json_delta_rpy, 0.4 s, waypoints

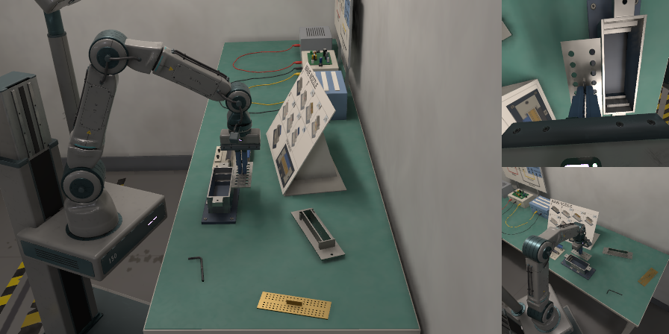R 447 234 95, 0 -1 -100, -92 -39 0, 3. Base. Camera 1124 -1031 909, -40 78 -49, 90 43 -5

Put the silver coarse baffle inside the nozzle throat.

{"arm": {"position": {"x": -45.5, "y": -34.1, "z": -1.8}, "rotation": {"roll": -2.0, "pitch": 6.2, "yaw": 0.0}, "grip": 0.00}, "base": {"forward": -0.1, "left": 0.0, "turn_left": 0.0}}
